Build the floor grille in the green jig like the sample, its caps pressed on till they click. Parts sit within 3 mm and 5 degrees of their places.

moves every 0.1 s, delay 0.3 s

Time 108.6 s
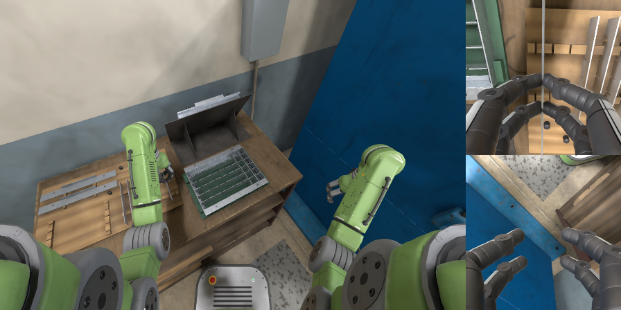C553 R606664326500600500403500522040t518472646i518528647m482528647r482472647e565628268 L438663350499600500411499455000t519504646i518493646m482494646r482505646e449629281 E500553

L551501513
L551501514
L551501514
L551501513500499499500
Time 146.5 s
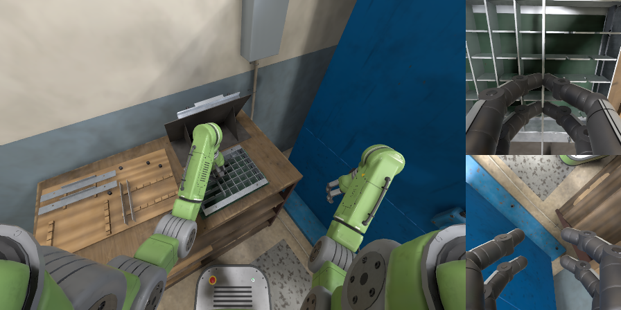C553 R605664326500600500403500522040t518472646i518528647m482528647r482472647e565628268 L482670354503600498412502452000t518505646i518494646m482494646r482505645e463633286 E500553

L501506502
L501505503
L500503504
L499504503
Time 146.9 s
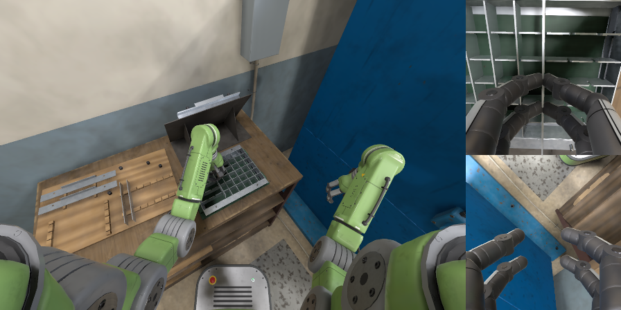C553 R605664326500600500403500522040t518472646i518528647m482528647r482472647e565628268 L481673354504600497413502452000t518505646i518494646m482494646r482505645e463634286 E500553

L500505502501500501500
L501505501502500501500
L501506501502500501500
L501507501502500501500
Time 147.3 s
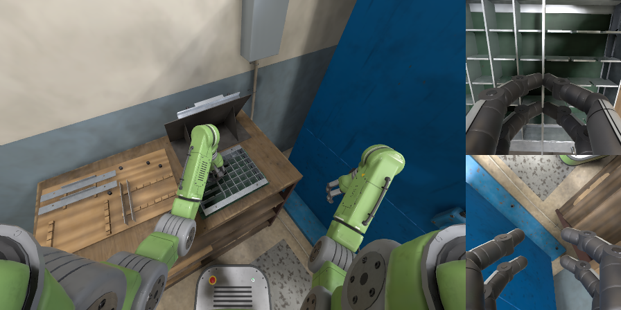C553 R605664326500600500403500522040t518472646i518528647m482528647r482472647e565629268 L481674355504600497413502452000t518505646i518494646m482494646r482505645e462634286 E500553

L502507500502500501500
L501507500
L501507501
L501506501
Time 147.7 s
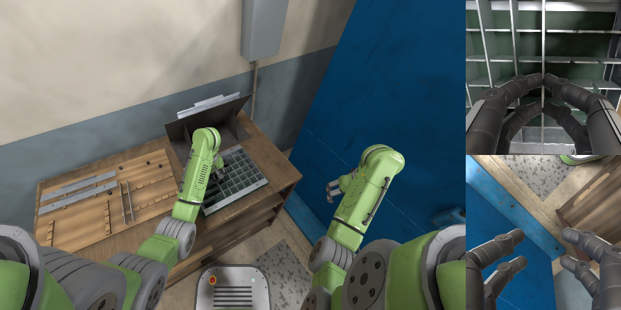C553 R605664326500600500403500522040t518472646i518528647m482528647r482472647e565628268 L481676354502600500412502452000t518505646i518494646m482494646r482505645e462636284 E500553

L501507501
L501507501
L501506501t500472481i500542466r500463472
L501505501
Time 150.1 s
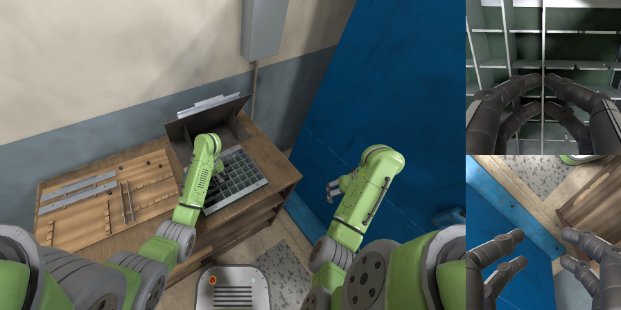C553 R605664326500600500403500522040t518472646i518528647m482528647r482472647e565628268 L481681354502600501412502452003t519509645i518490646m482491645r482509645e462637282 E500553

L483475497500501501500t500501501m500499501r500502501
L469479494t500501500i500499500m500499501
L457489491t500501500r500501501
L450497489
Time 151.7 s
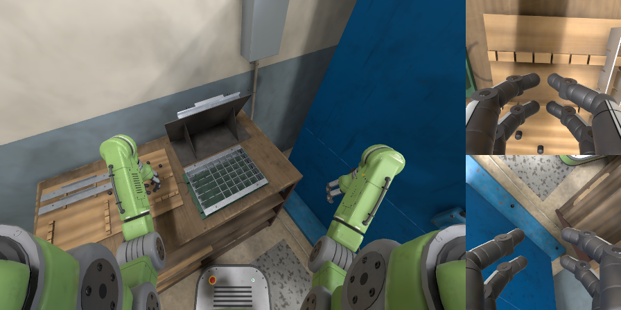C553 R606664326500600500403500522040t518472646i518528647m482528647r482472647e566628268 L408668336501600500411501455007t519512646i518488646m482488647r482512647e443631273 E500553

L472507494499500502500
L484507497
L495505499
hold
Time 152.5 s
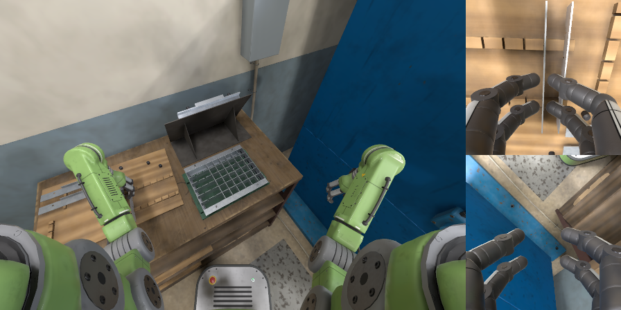C553 R606664326500600500403500522040t518472646i518528647m482528647r482472647e566628268 L392671332500600500410500456008t519512646i518488646m482488647r482512647e436631274 E500553

L500500502
hold
L501500501
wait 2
L501510501
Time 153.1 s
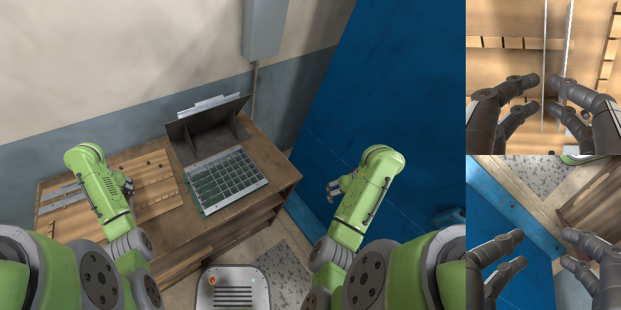C553 R606664326500600500403500522040t518472646i518528647m482528647r482472647e566628268 L392671332500600500410500456008t519512646i518488646m482488647r482512647e436631274 E500553

L501519501
L501520501
L501518501
L501513501
L501509501
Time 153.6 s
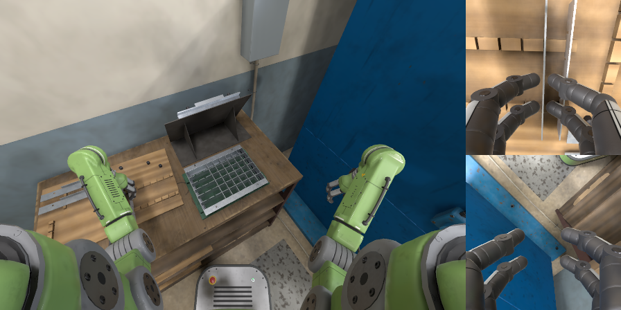C553 R606664326500600500403500522040t518472646i518528647m482528647r482472647e566628268 L392678332500600499410500456008t519512646i518488646m482488647r482512647e437634274 E500553

hold
hold
hold
Lt500496500i500504500m500505500r500495500
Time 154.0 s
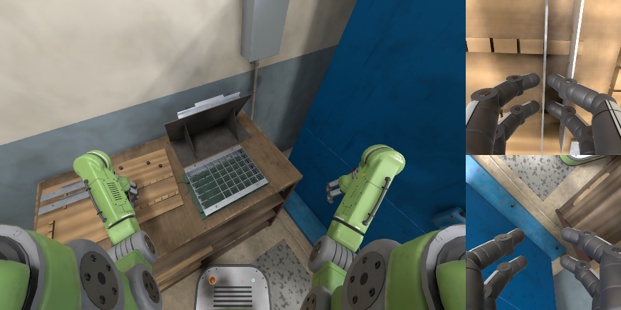C553 R606664326500600500403500522040t518472646i518528647m482528647r482472647e566628268 L392681333500600500410500456008t519512646i518488646m482488647r482512647e437635273 E500553

hold
Lt500495500m500505500r500495500
Lt500495500i500504500m500505500r500495500
Lt500501500i500504500m500501499r500499499
Lt500495498i500507497m500510496r500491496
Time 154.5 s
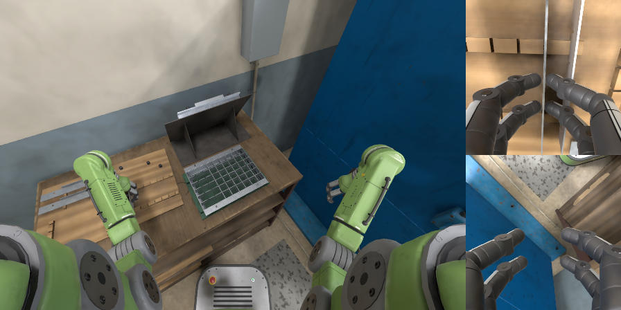C553 R606664326500600500403500522040t518472646i518528647m482528647r482472647e566628268 L392681333500600500410500456001t519509646i518491646m482492647r482508647e437635273 E500553

Lt500483490i500523486m500526484r500475485
Lt500472482i500535474m500538472r500461472
Lt500470479i500538470m500541468r500458467
Lt500471480i500538471m500540469r500459468
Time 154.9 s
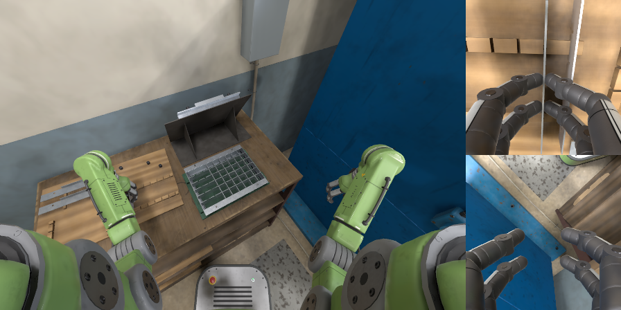C553 R606664326500600500403500522040t518472646i518528647m482528647r482472647e566628268 L392681333500600500410500456000t519507647i518493646m482493647r482507647e437635273 E500553

Lt500472481
Lr500460469
hold
L501494501
L501482501
L504472501
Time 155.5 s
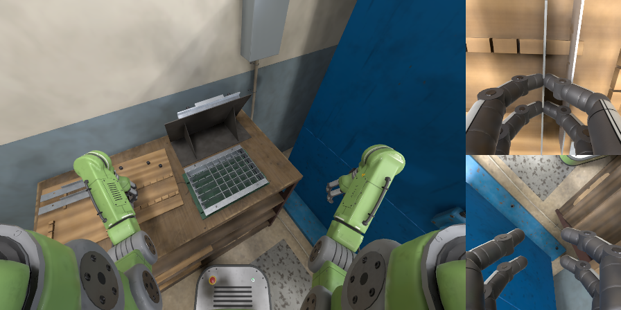C553 R606664326500600500403500522040t518472646i518528647m482528647r482472647e566628268 L392681333500600500410500456000t519505645i518494645m482494646r482505646e437635273 E500553

L509466502500500500500
L520469505
L535478509
L547488511499499500500
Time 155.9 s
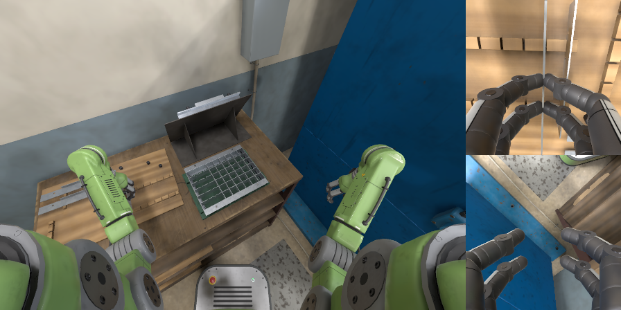C553 R606664326500600499403500522040t518472646i518528647m482528647r482472647e566628268 L394668333499600500410500455000t519505645i518494645m482494646r482505646e437631274 E500553

L553496513
L555500513500499499500
L555501513500499499500
L555501513500499499500
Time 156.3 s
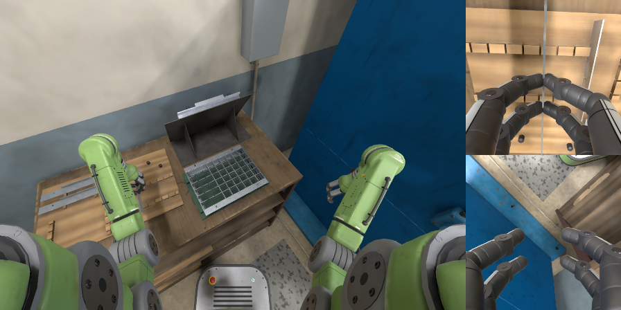C553 R606664326500600499403500522040t518472646i518528647m482528647r482472647e566628268 L414663337499600500411499455000t519505645i518494645m482494646r482505646e443629273 E500553

L556502513500499499500
L556501513500499499500
L555501513500499499500
L555501513500499499500
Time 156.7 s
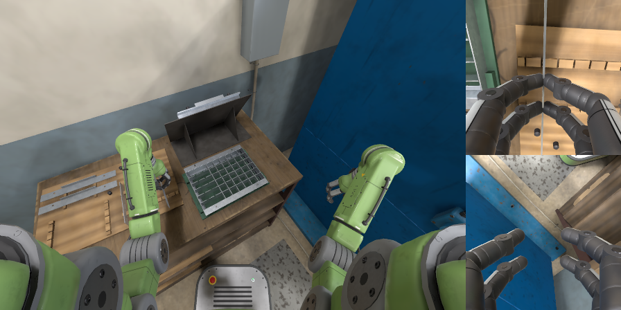C553 R606664326500600500403500522040t518472646i518528647m482528647r482472647e566628268 L435664342499600500412499453000t519505645i518494645m482494646r482505646e450629273 E500553

L555501512500499499500
L553504512500499499500
L548508512500499499500
L537512510
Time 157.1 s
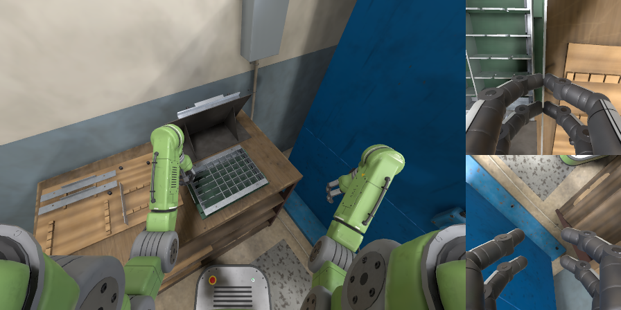C553 R606664326500600500403500522040t518472646i518528647m482528647r482472647e565628268 L461664347499600500412499452000t519505645i518494645m482494646r482505646e455629276 E500553

L522515506
L510513503
L503507501
hold
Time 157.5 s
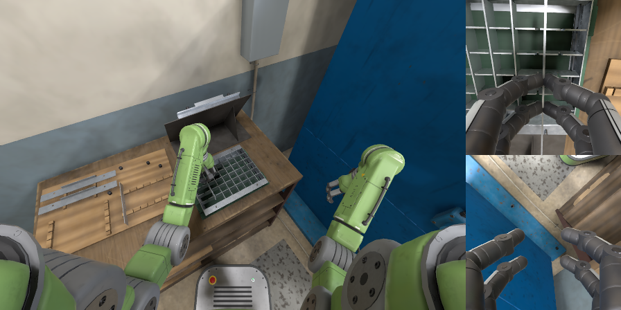C553 R605665326500600499403500522040t518472646i518528647m482528647r482472647e565628268 L473668350499600500413499451000t519505645i518494645m482494646r482505646e460632281 E500553

L501502501
hold
hold
hold
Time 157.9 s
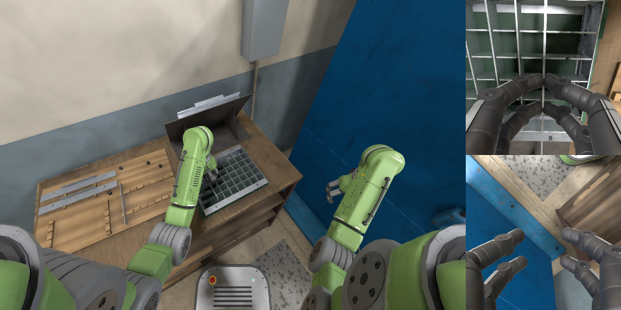C553 R606664326500600500403500522040t518472646i518528647m482528647r482472647e565628268 L474670350500600500413500451000t519505645i518494645m482494646r482505646e460634280 E500553

hold
L501503501499500498500
L501505501497500496500
L501506501
L501506502
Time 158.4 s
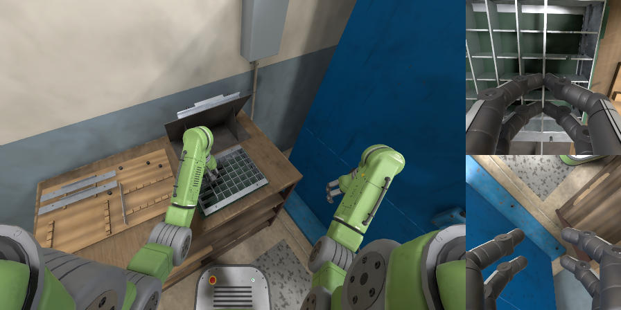C553 R605664326500600500403500522040t518472646i518528647m482528647r482472647e565628268 L474670350501600500413500451000t519505645i518494645m482494646r482505646e460634281 E500553

L501506502e498499497
L500506503500500500500e497498497
Re497500496 L500505503e497498497
L499503504
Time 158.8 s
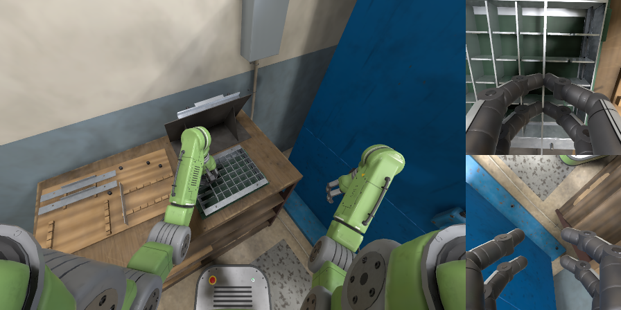C553 R605665326500600499403500522040t518472646i518528647m482528647r482472647e565628268 L474672350504600497413502451000t519505645i518494645m482494646r482505646e460634281 E500553

L500503503
L500504502501500501500
L501505502502500501500
L501506501502500501500
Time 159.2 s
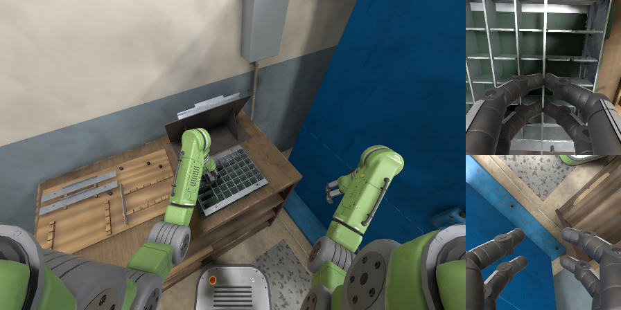C553 R605665326500600500403500522040t518472646i518528647m482528647r482472647e565629268 L474674351504600497413502451000t519505645i518494645m482494646r482505646e459634281 E500553

L501507500502500501500
L501507500502500501500
L502507500
L502507501
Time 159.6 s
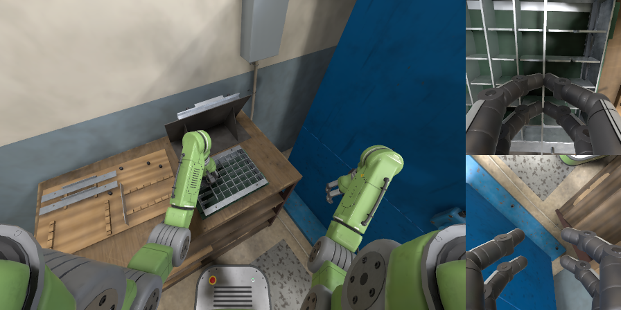C553 R605665326500600500403500522040t518472646i518528647m482528647r482472647e565629268 L474676350503600500413502451000t519505645i518494645m482494646r482505646e459636279 E500553

L501507501
L501506501
L501506501
L501506501
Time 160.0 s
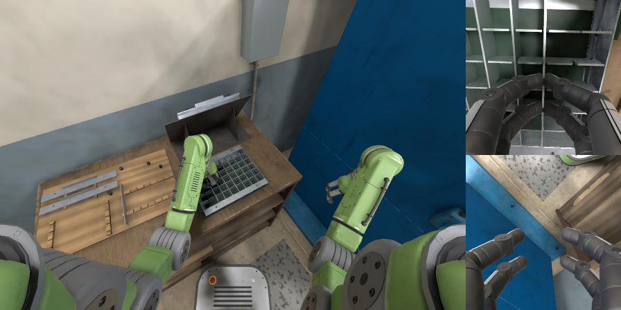C553 R605665326500600500403500522040t518472646i518528647m482528647r482472647e565629268 L474679350502600501413502451000t519505645i518494645m482494646r482505646e459637278 E500553

L501505501
L501504501
hold
hold
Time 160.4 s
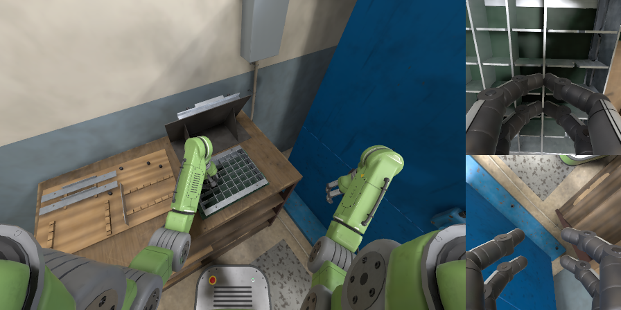C553 R605665326500600500403500522040t518472646i518528647m482528647r482472647e565629268 L474681350502600501413503451000t519505645i518494645m482494646r482505646e459638278 E500553

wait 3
L501502501
hold
hold
Lt500485492i500522488m500523488r500477487
Lt501500500i500501500m500501500r500499500
Lt500501500i500499500m500499500r500501500
Lt500501500i500499500m500499500r500501500
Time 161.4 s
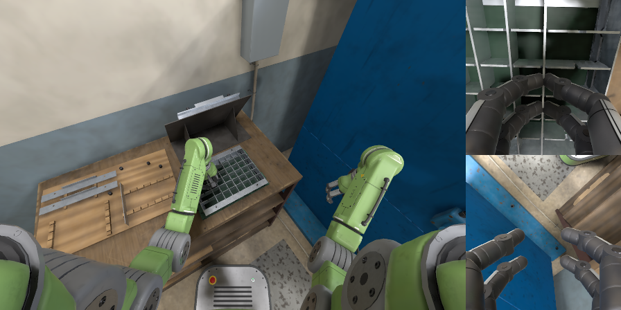C553 R605665326500600500403500522040t518472646i518528647m482528647r482472647e565629268 L474681350502600501413503451000t519508646i518492646m482492647r482508647e459638277 E500553

L501502501t500501499i500499499m500499499r500501499
Lt500502499i500498499m500498499r500502499
hold
Li500499500
Lt500501501i500499501m500498501r500502501
Lt500501501i500499501
Lt500502501i500498501m500498501r500502501
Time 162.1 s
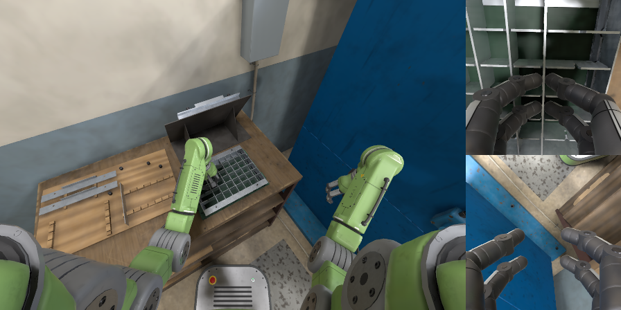C553 R605665326500600500403500522040t518472646i518528647m482528647r482472647e565629268 L474682350502600501413503451003t519510645i518490645m482491646r482509646e459638277 E500553

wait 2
L501489501
L499477500
L487474498
L473478495499501501500
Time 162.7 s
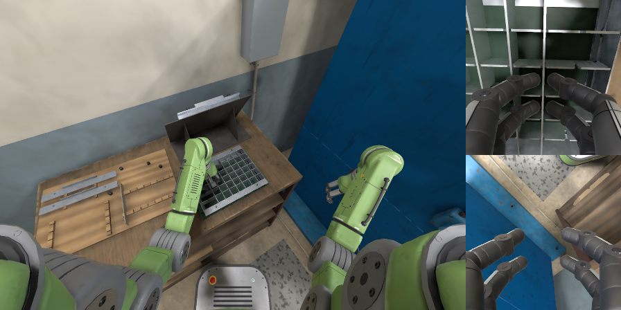C553 R605665326500600499403500522040t518472646i518528647m482528647r482472647e565629268 L474678350502600501413503451007t519512646i518488646m482488647r482511647e459637278 E500553

L461486492
L453495490499501501500
L448500489
L448501489499501501500
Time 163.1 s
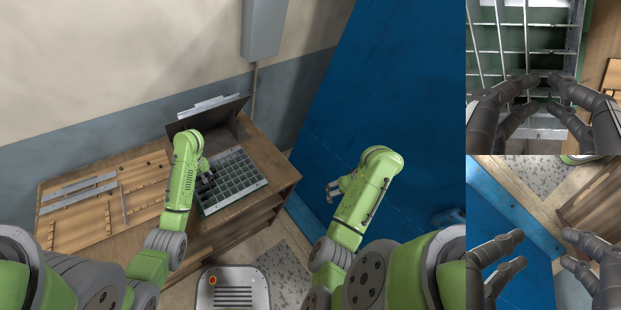C553 R605665326500600500403500522040t518472646i518528647m482528647r482472647e565629268 L463670347502600501412502452007t519512646i518488646m482488647r482511647e456634276 E500553

L448501489
L448501489
L448502488499501502500
L448501488
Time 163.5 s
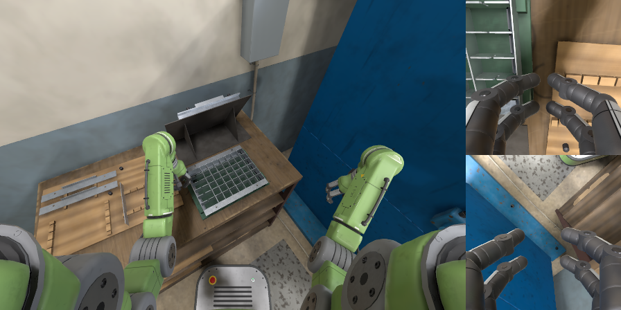C553 R606665326500600500403500522040t518472646i518528647m482528647r482472647e565629268 L441669342502600501412502453007t519512646i518488646m482488647r482511647e451633271 E500553

L448501489500501501500
L447501489500501501500
L447501488499501502500
L448501488499501502500
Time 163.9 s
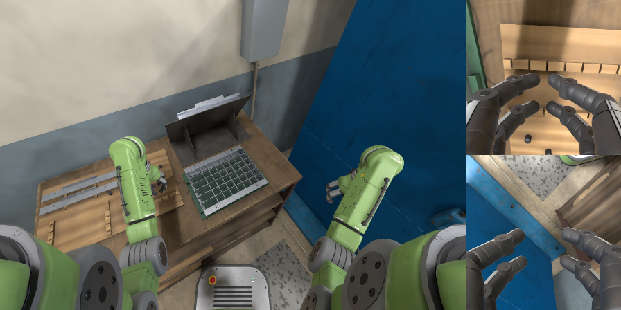C553 R606665326500600500403500522040t518472646i518528647m482528647r482472647e565629268 L415669336502600501411502454007t519512646i518488646m482488647r482511647e445631270 E500553

L452502489
L456504491500501501500
L468507494
L481508497
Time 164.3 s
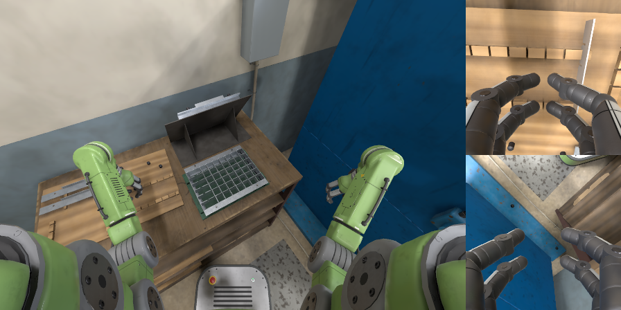C553 R606665326500600500403500522040t518472646i518528647m482528647r482472647e566629268 L395669331501600500411501455007t519512646i518488646m482488647r482511647e438630272 E500553

L492506499
hold
hold
hold
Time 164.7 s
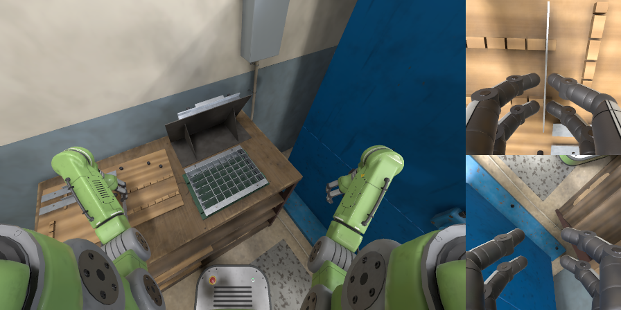C553 R606665326500600500403500522040t518472646i518528647m482528647r482472647e566629268 L385672329501600500410501456007t519512646i518488646m482488647r482511647e434630274 E500553

hold
L501501501
L501506501
L501514501
L501519501
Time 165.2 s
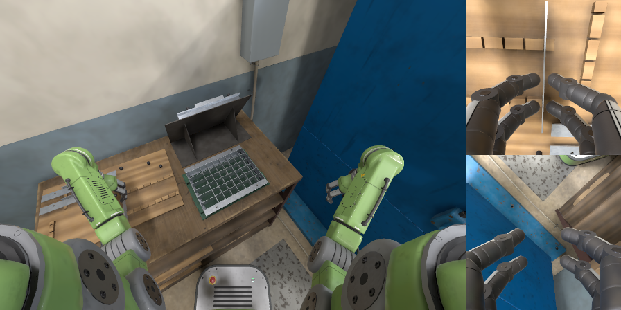C553 R606665326500600500403500522040t518472646i518528647m482528647r482472647e566629268 L385672329500600500410500456007t519512646i518488646m482488647r482511647e434630274 E500553

L500519501
L501516501
L501511501
L501506501
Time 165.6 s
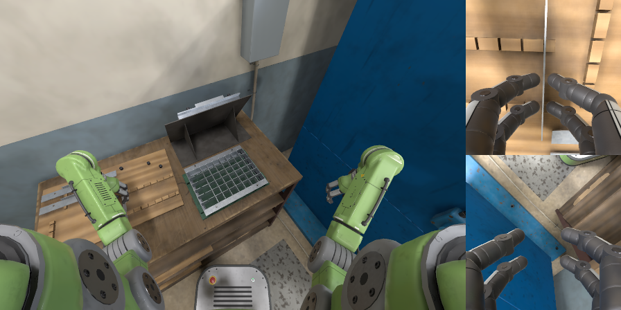C553 R606665326500600500403500522040t518472646i518528647m482528647r482472647e566629268 L385679329501600500410500456007t519512646i518488646m482488647r482511647e434633273 E500553

hold
hold
hold
Lt499496500i500504500m500505500r500495500
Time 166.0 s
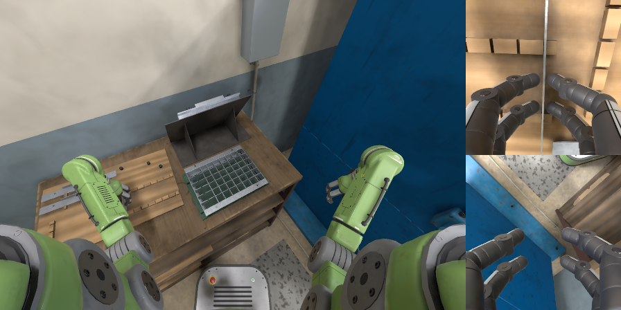C553 R606665326500600500403500522040t518472646i518528647m482528647r482472647e566629268 L385682329500600500410500456007t519512646i518488646m482488647r482511647e435634273 E500553

hold
Lt500496500i500504500m500505500r500495500
Lt500496501i500504501m500505500r500495500
Lt500501500i500502500m500502499r500498499
Lt500489494i500516491m500518490r500482490
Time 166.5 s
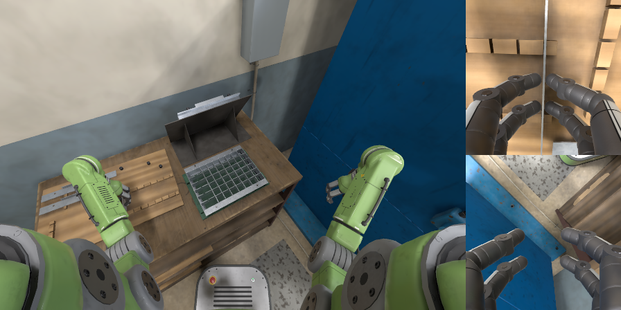C553 R606665326500600500403500522040t518472646i518528647m482528647r482472647e566629268 L385682329500600500410500456001t518508646i518491646m482492647r482508647e435634272 E500553

Lt500478486i500531479m500533478r500467478
Lt500470480i500539469m500541467r500458467
Lt500472481i500538471m500540469r500459468
Lr500460469
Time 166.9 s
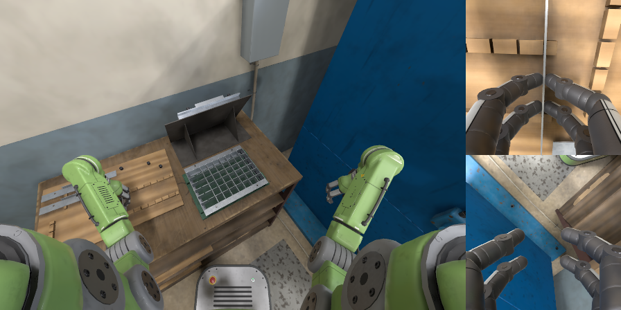C553 R606665326500600500403500522040t518472646i518528647m482528647r482472647e566629268 L385682329500600500410500456000t518507646i518494646m482494646r482506646e435634272 E500553

hold
L501499501t500473482
hold
hold
hold
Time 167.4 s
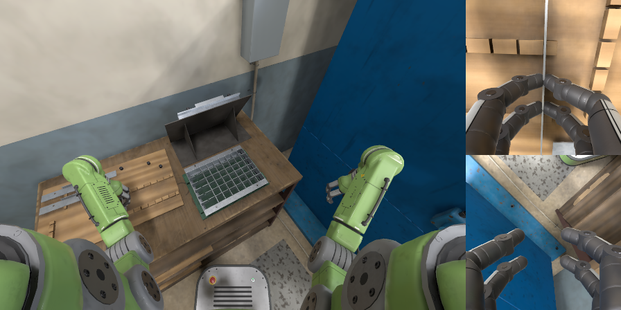C553 R606665326500600500403500522040t518472646i518528647m482528647r482472647e566629268 L385682329500600500410500456000t518505645i518494645m482494646r482505646e435634272 E500553

L501488501
L502475501
L506468502
L513466503
L527473506
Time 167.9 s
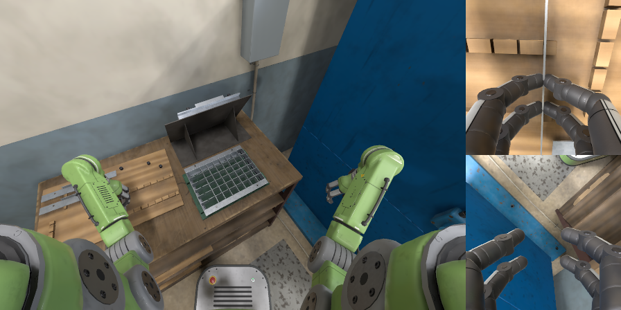C553 R606665326500600499403500522040t518472646i518528647m482528647r482472647e566629268 L385678329500600500410500456000t518505645i518494645m482494646r482505646e435632273 E500553

L541483509499499500500
L550492512
L554498513499499500500
L555501512500499499500
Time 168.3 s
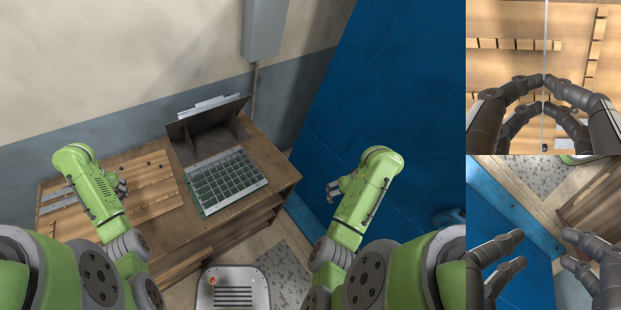C553 R606665326500600499403500522040t518472646i518528647m482528647r482472647e566629268 L393666330500600500411500455000t518505645i518494645m482494646r482505646e439628272 E500553

L555501512500498499500
L555501512
L556501512500499499500
L556501512500499499500
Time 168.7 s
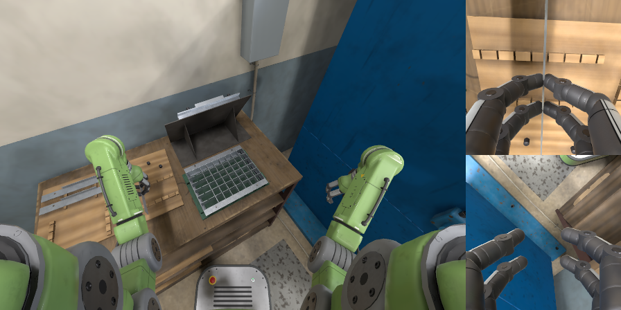C553 R606665326500600499403500522040t518472646i518528647m482528647r482472647e565629268 L418664336499600500412499453000t518505645i518494645m482494646r482505646e446629270 E500553

L556501513
L555502513500499499500
L554502512
L550505511500499499500
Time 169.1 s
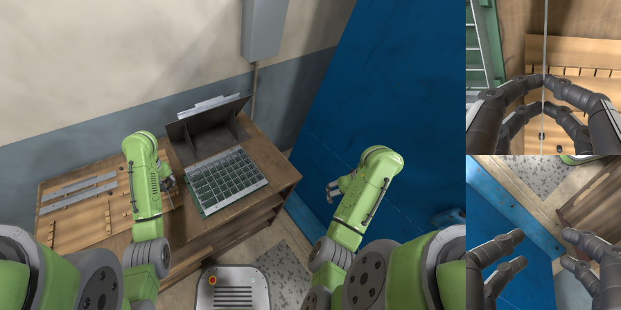C553 R606665326500600499403500522040t518472646i518528647m482528647r482472647e565629268 L439664340499600500412499452000t518505645i518494645m482494646r482505646e452630271 E500553

L544509510500499499500
L530514507500499499500
L515515504
L506511502
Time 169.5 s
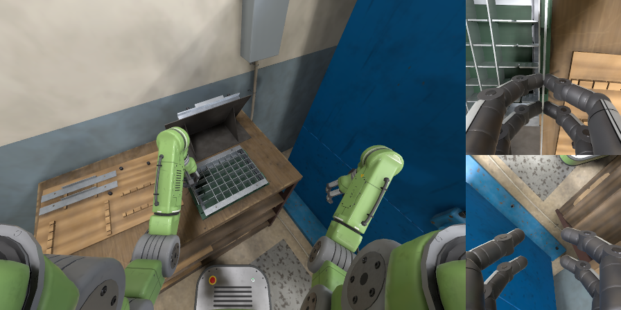C553 R606665326500600500403500522040t518472646i518528647m482528647r482472647e565629268 L461666344499600500413499451000t518505645i518494645m482494646r482505646e457631275 E500553

hold
hold
hold
hold
